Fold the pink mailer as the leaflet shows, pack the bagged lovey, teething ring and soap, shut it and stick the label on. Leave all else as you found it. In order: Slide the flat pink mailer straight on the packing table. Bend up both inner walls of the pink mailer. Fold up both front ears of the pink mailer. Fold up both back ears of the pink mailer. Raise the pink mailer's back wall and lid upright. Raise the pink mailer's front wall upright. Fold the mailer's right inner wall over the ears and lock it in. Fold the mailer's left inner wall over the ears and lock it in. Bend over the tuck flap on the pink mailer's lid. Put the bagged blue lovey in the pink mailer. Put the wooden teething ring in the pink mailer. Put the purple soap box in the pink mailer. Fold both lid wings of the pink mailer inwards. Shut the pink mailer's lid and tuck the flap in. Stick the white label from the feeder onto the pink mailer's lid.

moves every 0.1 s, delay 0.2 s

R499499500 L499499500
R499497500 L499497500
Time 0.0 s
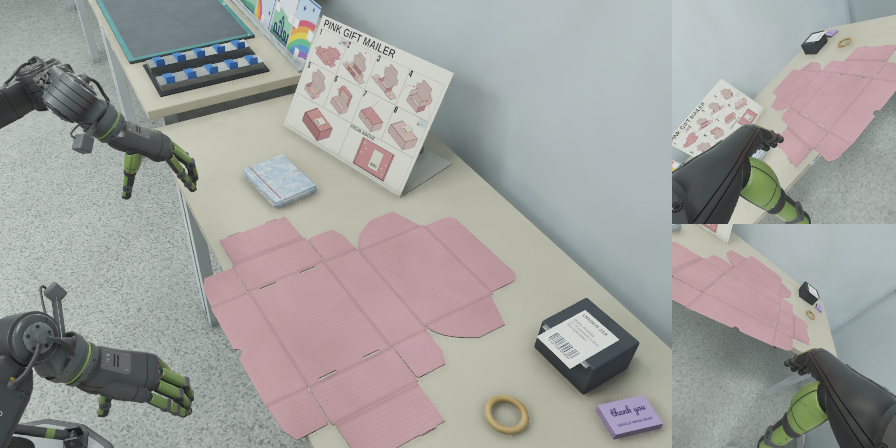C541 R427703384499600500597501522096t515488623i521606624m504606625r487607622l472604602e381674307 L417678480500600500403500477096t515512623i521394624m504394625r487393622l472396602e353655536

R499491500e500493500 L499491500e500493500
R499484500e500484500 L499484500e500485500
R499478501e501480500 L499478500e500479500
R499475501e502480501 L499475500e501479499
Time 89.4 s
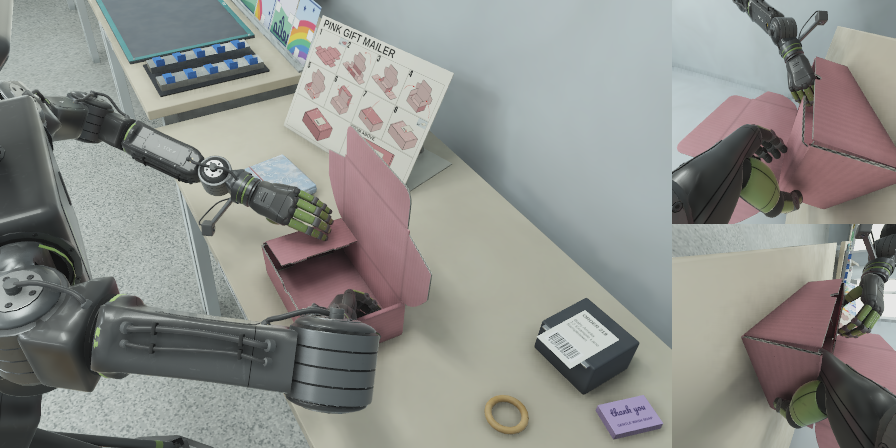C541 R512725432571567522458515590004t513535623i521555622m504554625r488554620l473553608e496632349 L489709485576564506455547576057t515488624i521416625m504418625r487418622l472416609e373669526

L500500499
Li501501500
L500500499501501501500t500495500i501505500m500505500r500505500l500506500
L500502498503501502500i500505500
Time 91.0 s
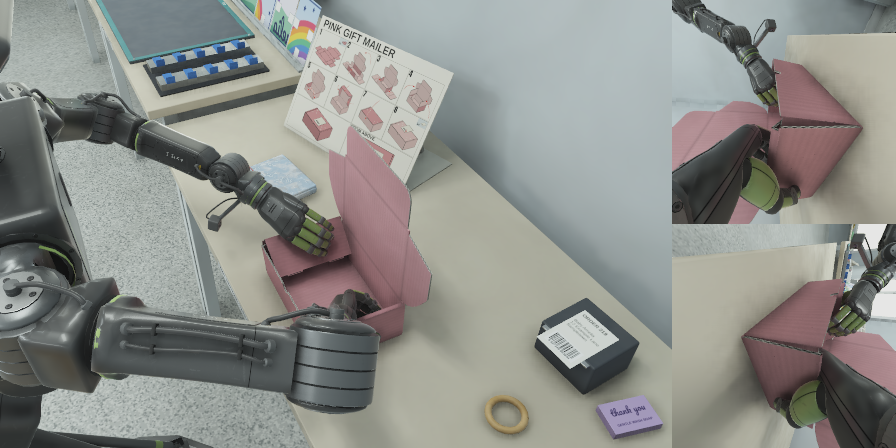C541 R512725432571567522458515590004t513535623i521556622m504554625r488554620l473553608e496632349 L489717486570569516459521589041t515481624i521421625m504430625r487430622l473428609e378669526

L498503503e499498502
L498503503502500498500t500495499i500505499m500507499r500504500l500504500e498499501
L498503502503500496500t500494499i500506500e497500500
Lt500493499i500506500m501508499l500504500
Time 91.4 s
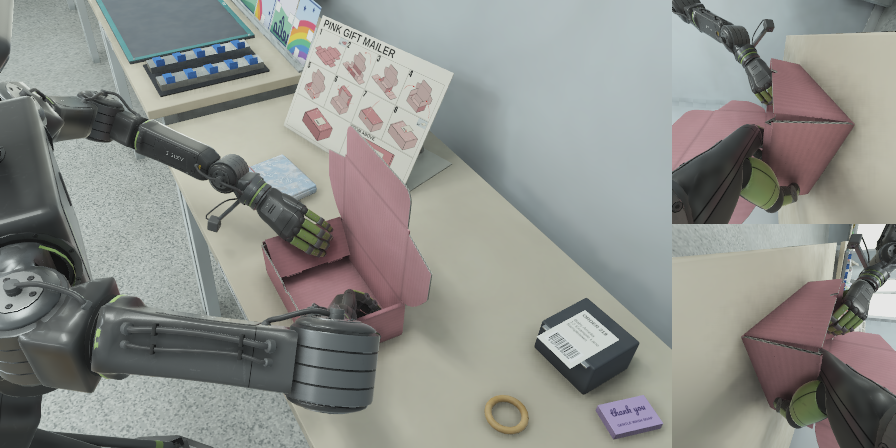C541 R512725432571567522458515590004t513535623i521556622m504554625r488554620l473553608e496632349 L489718487571569516459521589039t515479624i521421625m504429625r487430622l473427609e378669527

Lt500494499i499506500m501508499r500503500l500503500
R500499500500500500500 L500499500t501493499i499507499m501509498r500503500l500503500
Lt501492498i500507499m500510498r500503500l500503500
Lt501491498i500506499m500510498r500503500l500503500
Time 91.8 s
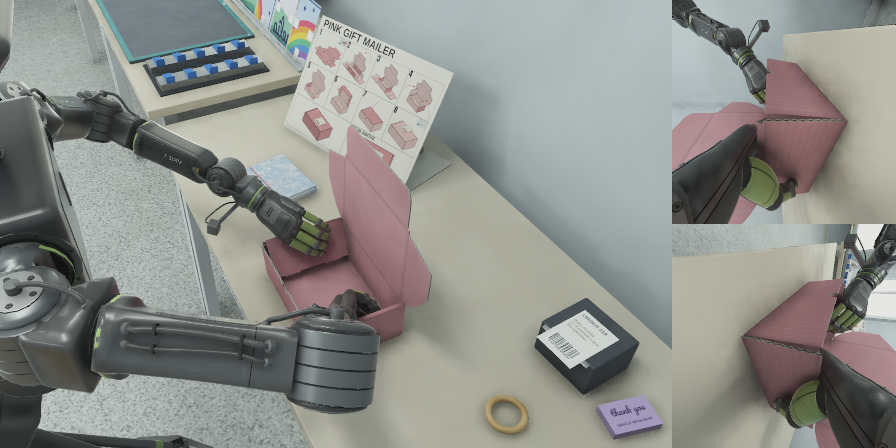C541 R512724432571567522458515590004t513536623i521556623m504554625r488554620l473553608e496632349 L488718487573566518460520589028t515472623i521427625m504433626r487435622l472433609e377669527

Lt501488497r500503500l500503500
Lt501487497i500505499m500508497r500503500l500503500
Lt502486496i500505499m500508497r500503500l500503500
Lt503486496i500505499m500509497
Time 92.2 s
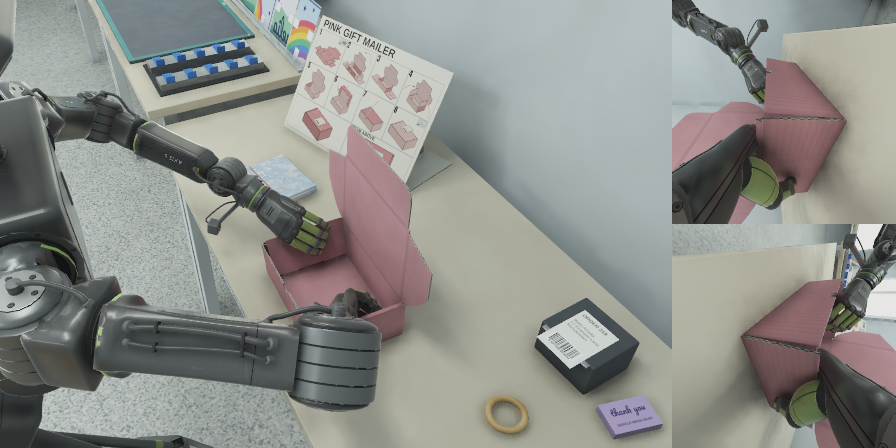C541 R512724432571567522458515589005t514536623i521556623m504554625r488554620l473553608e496631349 L488719487573566518460520589019t515469623i521434624m504438626r487439622l472437609e377669526

Lt503485495i500505499r500503499l500502500
L499499498500501498500t503483495i500505499m501509497r501504499l500502500
L498499499t503481494i500505499m501510497
Rt503523491 Lt503480493i500506498l500502500
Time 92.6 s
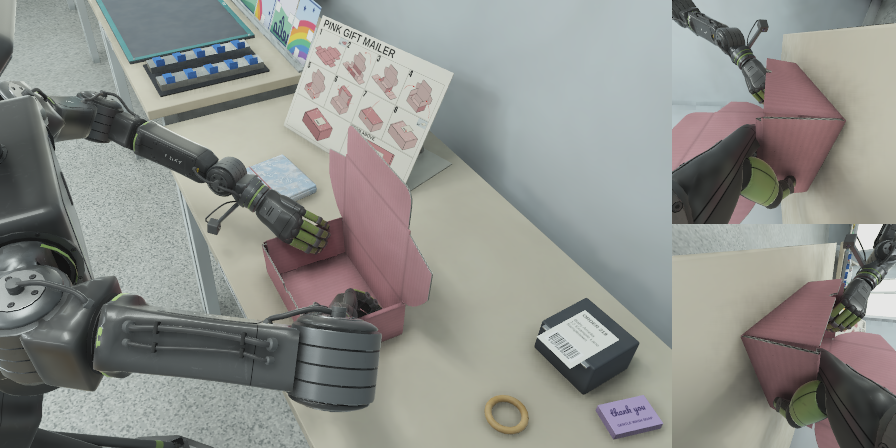C541 R512724432571567522458515589005t514536623i521556623m504554625r488554620l473553608e496631348 L488718487573566518460520589015t515469623i521438624m504440626r487440622l472440609e377669526

L499499499t504479492i499507498m500512495r500504498
L499499500t504478492i499508498r500505498l500502500
L499499500t504477492m500512495l501502500
L499499501t504476491m501513495
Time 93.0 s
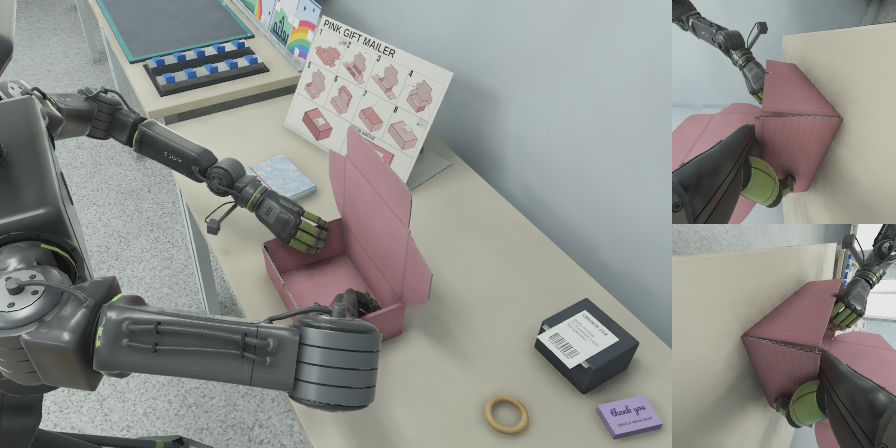C541 R512724432571567522458515589005t514536623i521556623m504554625r488554620l473553608e496631348 L488719488574565518461520590013t515467623i521439624m504440627r488441622l472441609e377667527

L499499501t505475490i500508497l501502499
L499500501
Lt505474489i500510496m500514493
L498501501
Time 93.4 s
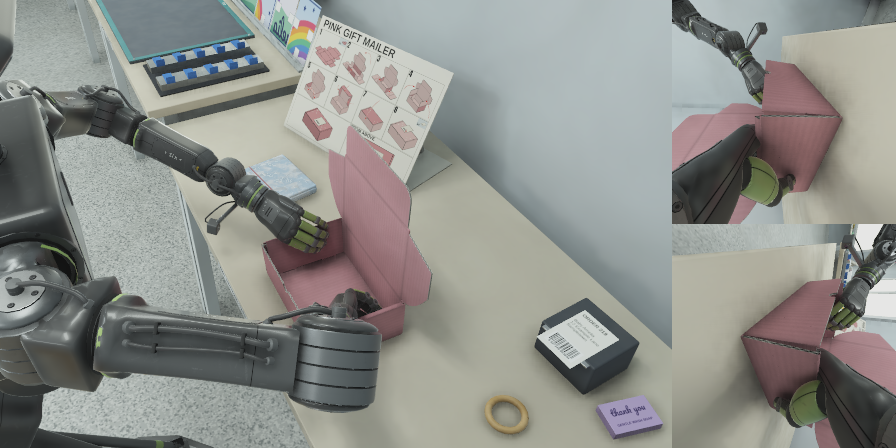C541 R512724432571567522458515589004t514536623i521556623m504554625r488554620l473553608e496631348 L488719488574565517461520590012t515466623i521439624m504440627r487441622l472442609e377666528

Lt505473488r501505498
L499502501t506472487i499510496m502514493r501506498
hold
hold
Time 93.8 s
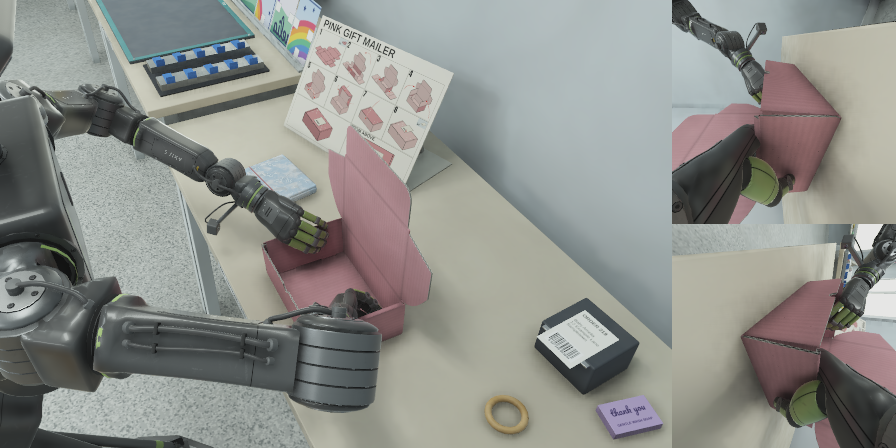C541 R512724432571567522458515590005t514536623i521556623m504555625r488554620l473553608e496631349 L488719488574565517461520590011t514466623i521440624m503441627r488441622l472441609e378666528

Lm500515493
L498503500
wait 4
L498504501
hold
hold
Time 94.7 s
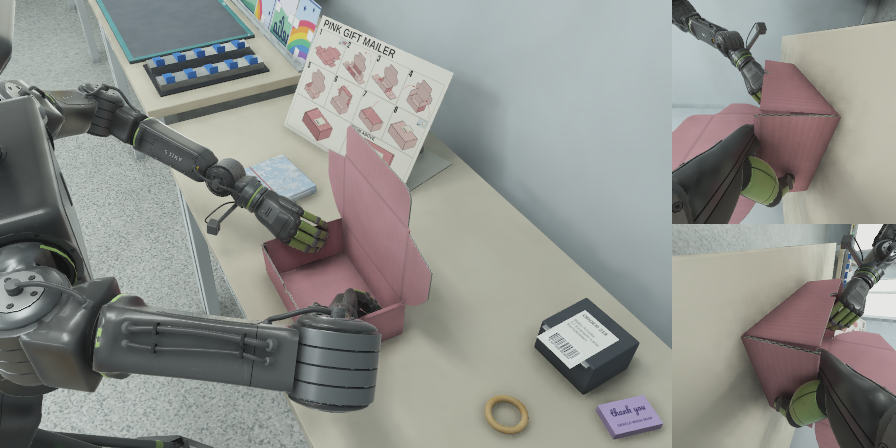C541 R512724432571567522458515590005t514536623i521556623m504555626r488554620l473553608e496631349 L488719488574565518461520590010t514465622i520440623m504441627r488440622l472441609e378666528

Lt507474489i500509497m501515492
L498506500500499500500t507476490i500508497
L498509500t507478492i500507498m500515493
L498512500501499501500t506479492m499514493r500505498
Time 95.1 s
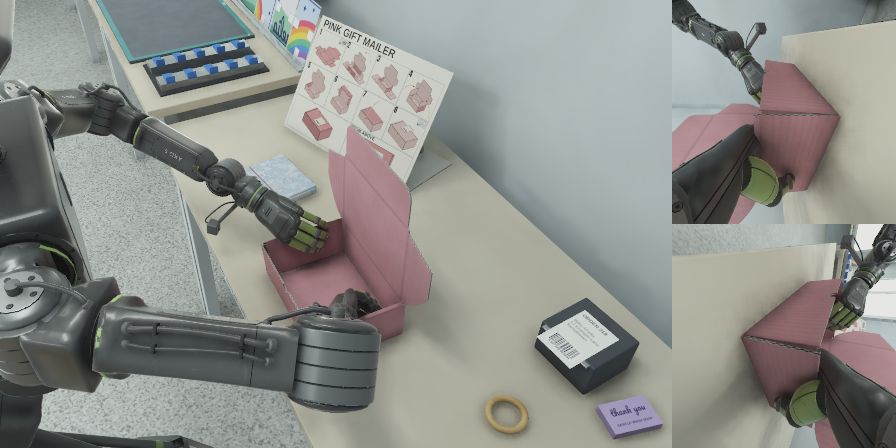C541 R512724432571567522458515590005t514536623i521556623m504555626r488554620l473553608e496631349 L488719488574565518461520590010t515465622i520440624m505441627r488440622l472441609e378665528

Rt502522491i500493498m501490495 L498514500501499502500t503479492i500508498m500512495l501502500
L498515501501500502500i500507498
R499501500 L498516501
L498516500501499501500t504481493i500505498r501504499l501503499
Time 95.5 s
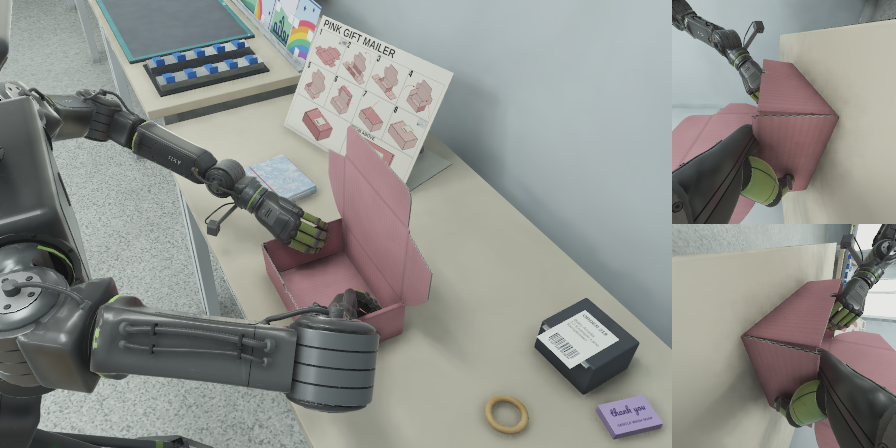C541 R512724432571567522458515590005t514536623i521557623m505555626r488554620l473553608e496631349 L488720488574565519461518590008t513465622i521442623m504442626r487441622l472440610e377668527

hold
hold
L498515500
hold
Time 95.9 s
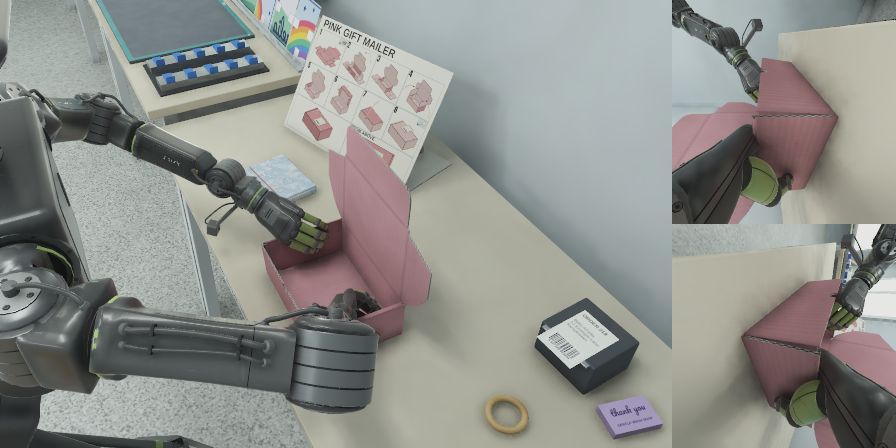C541 R512724432571567522458515590005t514536623i521556623m505555626r488554620l473553608e496631349 L488720488573566520460517590006t512464622i521444623m504443626r488441622l472440610e377670526

L498517500501501500500t504486496i500501500m500508497l501503499
L498518500502501501500t504489497i500499500m500507497r500503499
L498519500503500501500t504490497l501502499
L498520500503500501500t504492498i500498501m501506498
L498520500503501501500t504493498i500498501r500502499l500501500
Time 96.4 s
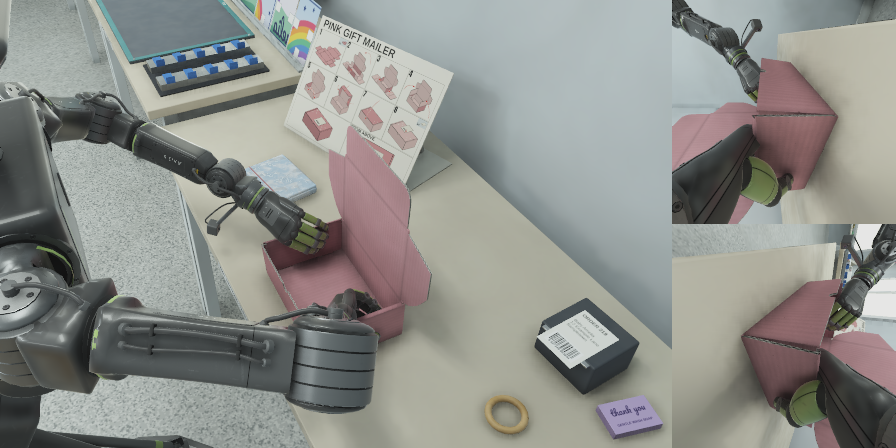C541 R512724432571567522458515590005t514536623i521556623m505555626r488554620l473553608e496631349 L488720488572566520460516590006t512464622i521443623m504444626r488442622l472440609e377670526

L498519500504501500500m500505498
L498519501504501500500t504493498i500499500
L498520501504501500500t504494499i500499500m500504498
L498520501505500500500i500499500r500501500l501501500
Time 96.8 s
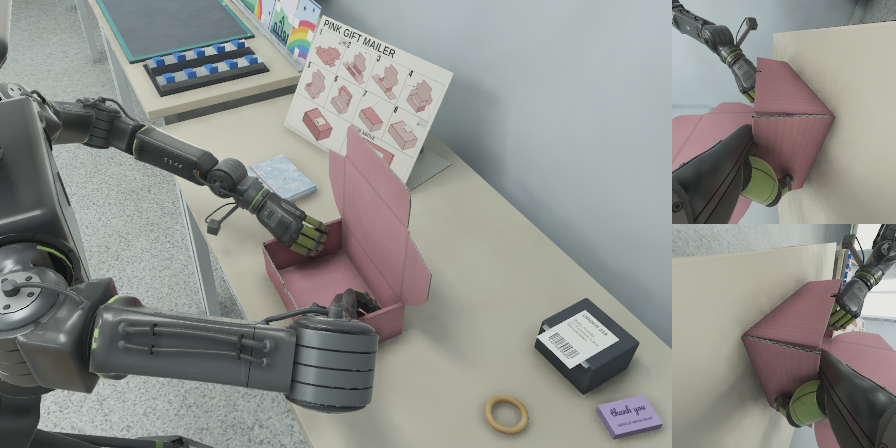C541 R512724432571567522458515590005t514536623i521556623m505555625r488554620l473553608e496631349 L488721488571567522459513590008t512465622i521441624m504444626r488442621l472440609e377672525

L498520502505500499500t504492498i500501500m501506498
L497520502505500499500
L497519502l500501500
Lt503492498
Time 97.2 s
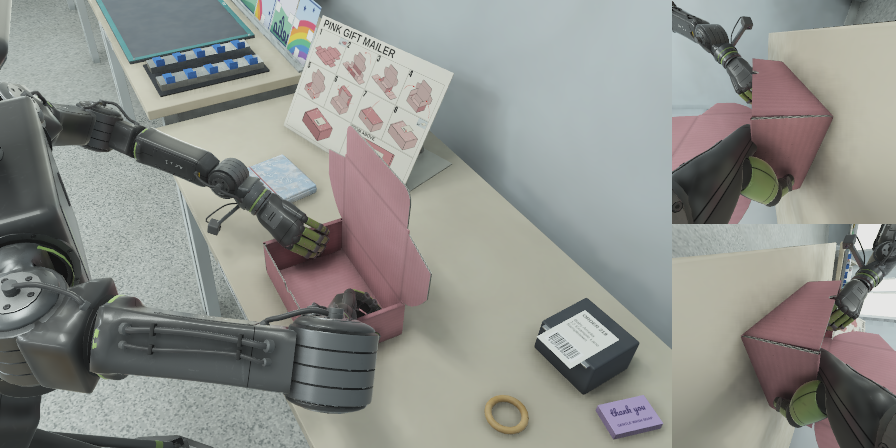C541 R512724432571567522458515590005t514536623i521556623m505555625r488554620l473553608e496631349 L488722488569568524459509591008t513466623i521440624m504445625r488443621l473441609e378673524

hold
Lr500501500
Rt501512496i499496499m500494498 L497519502505501498500
Rt500501500i500499500m500499500 L497518501508501500500
Rt500498500i500502500m500502500r500502500l500502500 L498517501511500502500
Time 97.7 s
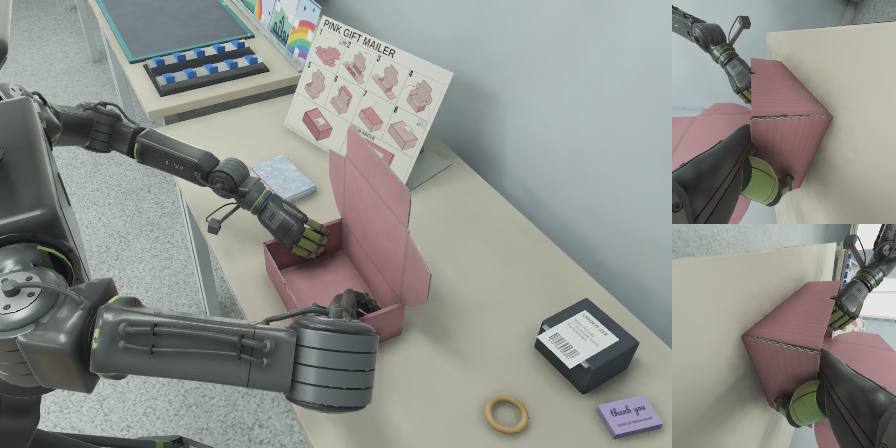C541 R512724432571567522458515590005t514536623i521556623m505555625r488554620l473553608e496631349 L488722488568569525459508591008t513466623i521442624m504445626r488443621l473442609e378673524

R501500500t500497500i501504500m500504500r500505500l500504500 L498516501513500502500
R500496500t500492500i500511501m500509500r500512501l499513500e499502493 L498515501513500502500
R498489500t501489500i500513501m500514499r500513501l499512501e499498492 L497514502512499502500
R496481500t501493500i500508501m499510499l500510501e499491490 L497512502510499501500
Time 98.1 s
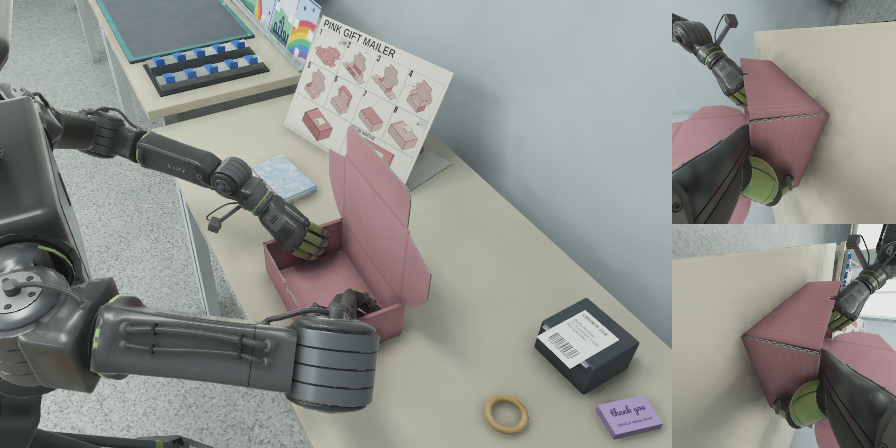C541 R512724432571567522458515590010t514533624i521559623m505557626r488556620l473555608e496631349 L488722488565569532460496591007t513466623i521442624m504446626r488444621l473442609e379676521

R493471501t501497500i500501501m499505500l501507500e499486488
R493465501r500502500e497482486
R494467500i500499500e497483487
R489468506505502499500e496500485
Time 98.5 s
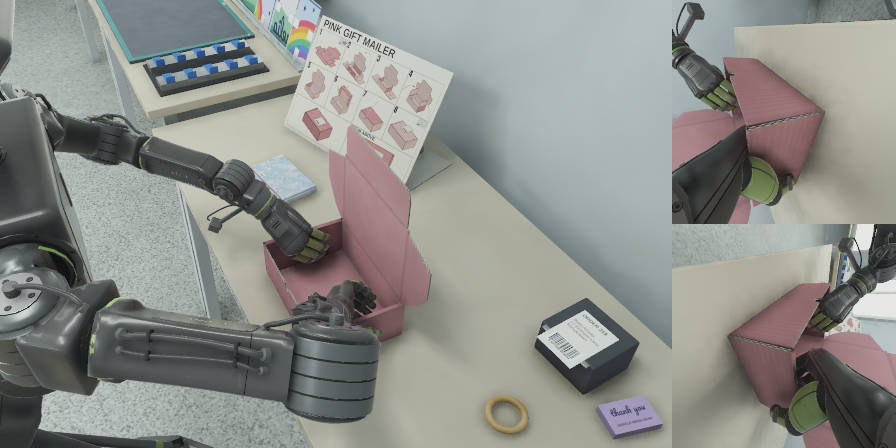C541 R510716432571567522458515590031t514524624i521570625m504569625r488569621l472569609e496628344 L488723488562568540460484590007t514465623i521442624m504446626r488444621l473442609e381678519

R478463521514505496500e497522488 Le496503498
R472462527521509495500e498535497
R479459525523514495500e500531505
R486463519521519498500e502527515
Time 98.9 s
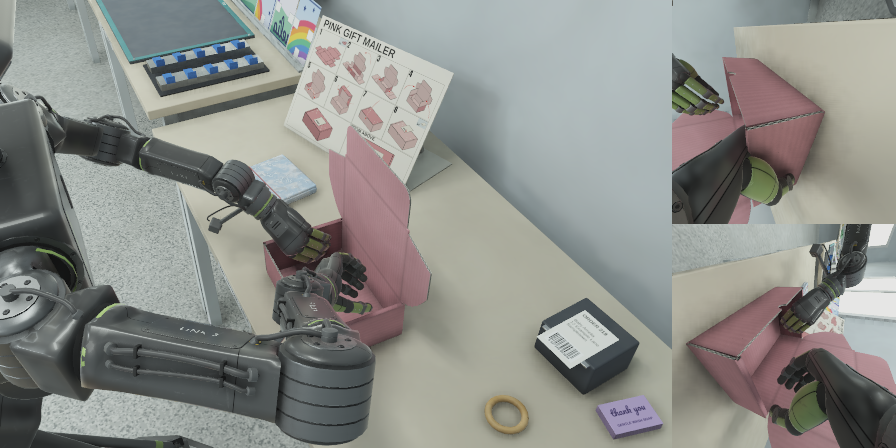C541 R505702436573563526461507592030t515524624i521569625m504570625r487570621l473572609e494628338 L488723488562568540460484590007t514465623i521442624m504446626r488444621l473442609e381678520

R492464514519524501500e503522527
R496465511517528503500e503519538
R499464510515531505500e502515548
R500461510515530508500e501508548
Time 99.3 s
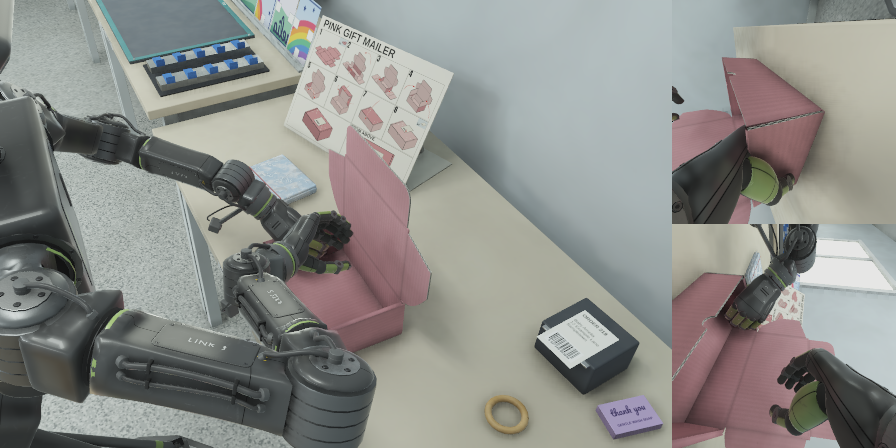C541 R499684444582553522489478597030t515524624i521569625m504570625r487570621l473572609e495640345 L488723488562568540460484590007t514465623i521442624m504446626r488444621l473442609e381678520

R502455511516527511500e499500544
R506450512518524514500e499490537
R511448514520520518500e500486526
R515455516520516521500e499490519
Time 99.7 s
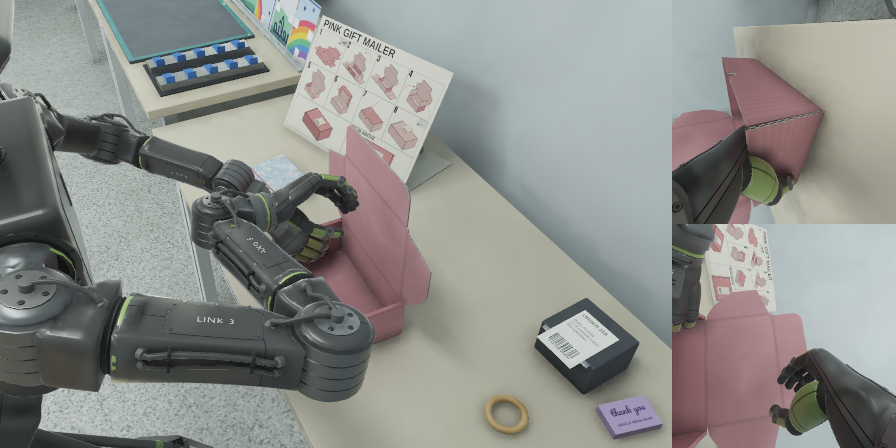C541 R499667448579561498534458584030t515524624i521569625m504570625r487570621l473572609e495643364 L488723488562568540460484590007t514465623i521442624m504446626r488444621l473442609e381678520

R520469516519514522500e498496515
R524482517519512523500
R529489519519509525500
R527493516515506521500
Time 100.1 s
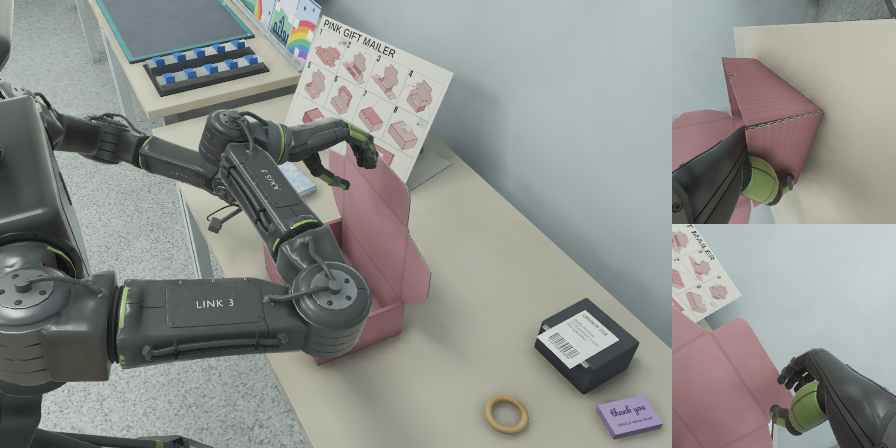C541 R505650455556583500568454557030t515524624i521569625m504570625r487570621l473572609e495639373 L488723488562568540460484590007t514465623i521442624m504446626r488444621l473442609e381678520

R514497508508503510500
hold
hold
hold
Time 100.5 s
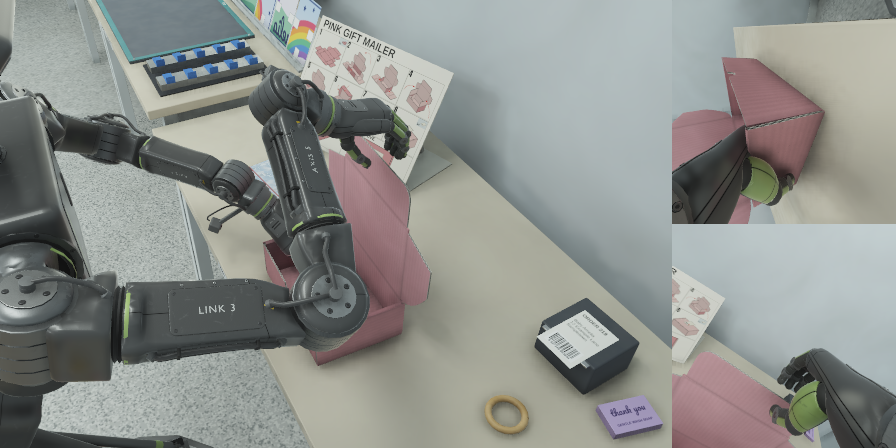C541 R514647462530594515585466540030t515524624i521569625m504570625r487570621l473572609e494642376 L488723488562568540460484590007t514465623i521442624m504446626r488444621l473442609e381678520

hold
hold
R499500499
hold
hold
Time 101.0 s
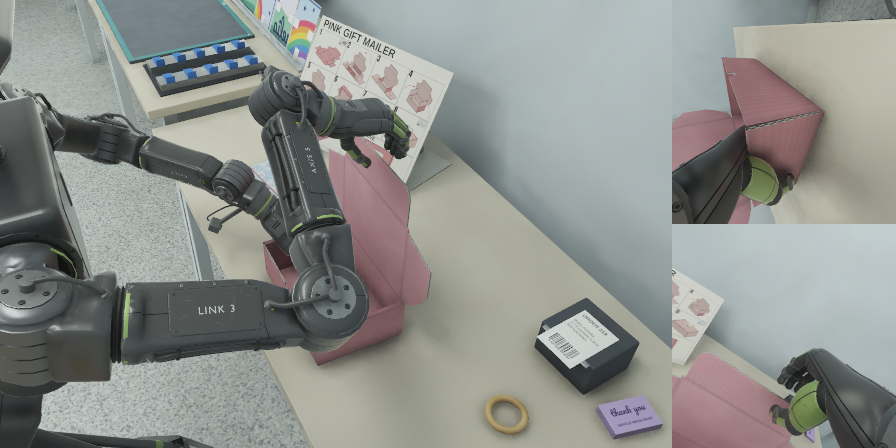C541 R514647462531594515585465540030t515524624i521569625m504570625r487570621l473572609e494642376 L488723488562568540460484590007t514465623i521442624m504446626r488444621l473442609e381678520

hold
R500509501499500502500t501502500m500499500r500498500l500498500
R500519502499500503500t501510498i499496499m500497499
R500521502t501504500i499499500m500499500
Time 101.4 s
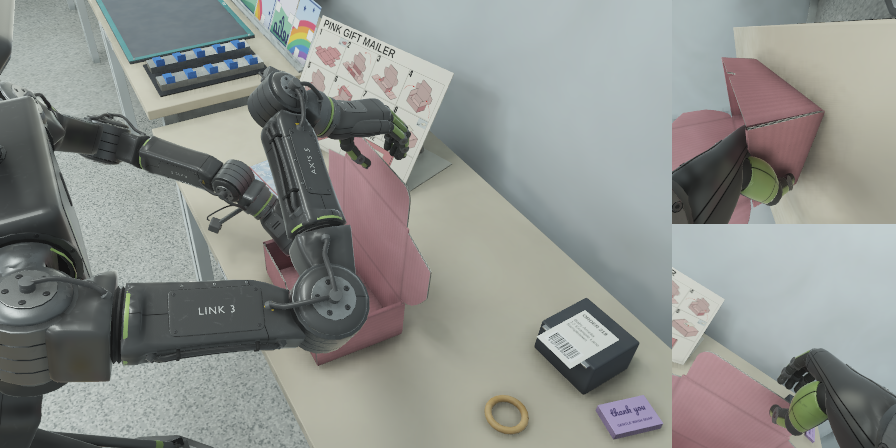C541 R514647461531594515585466540030t515524624i521569625m504570625r487570621l473572609e494642376 L488723488562568540460484590007t514465623i521442624m504446626r488444621l473442609e381678520

R500517500t501510498i500495499m500497499
R499510500t500500501i500501500m500499500
Rt499495501i500501501
hold
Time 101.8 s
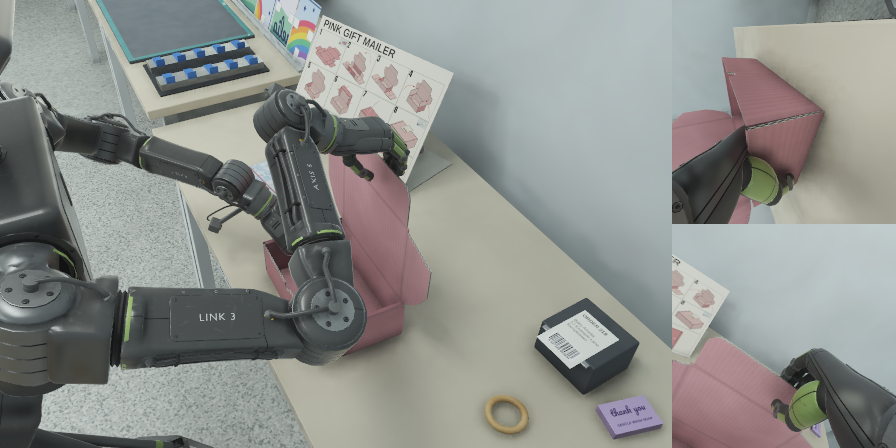C541 R514656462529595514586468540018t516533623i521565624m504567625r488568621l473570609e493647375 L488723488562568540460484590007t514465623i521442624m504446626r488444621l473442609e381678520

hold
R500499500t500504500i500495500m500496500r500496500l500495500
Rt500504500
Rt500504500i500494500m500496500r500495500l500495500
